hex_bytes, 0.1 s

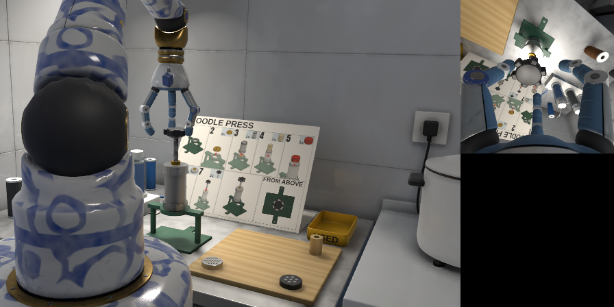R -134 147 1029, 0 100 0, -90 0 44, 80, tips 0 -48 147, 41 24 147, -42 24 147. Base. Camera 1202, 1 19 98, 100 -4 0

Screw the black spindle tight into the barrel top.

8047C98007ED81179C7A1800800800800800800800800800800800800
